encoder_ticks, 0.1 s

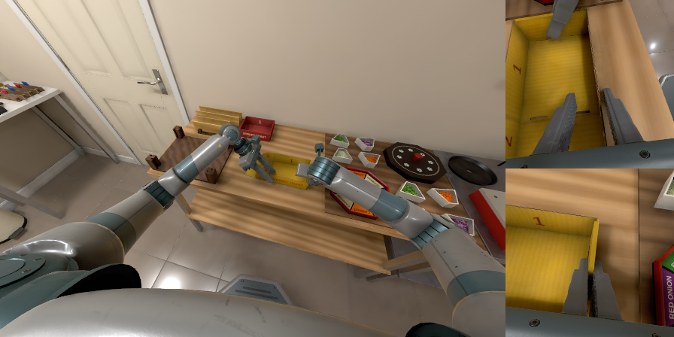R joints 44 34 -63 120 -159 97 73, 618 -164 24, 57 -7 -82, -12 -99 0, 6. L joints 40 22 -41 95 -104 84 -49, 584 0 31, -8 -66 -74, -99 12 0, 40. Torso joints 756. Base. Camera 131 11 626, 62 10 -77, 15 -99 0
2554,2430,1327,3413,241,3148,2879,6,2507,2295,1577,3127,863,3002,1491,40,756,0,0,2048

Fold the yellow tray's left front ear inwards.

2554,2430,1328,3412,241,3147,2879,5,2489,2347,1614,3102,924,2995,1412,40,756,0,0,2048
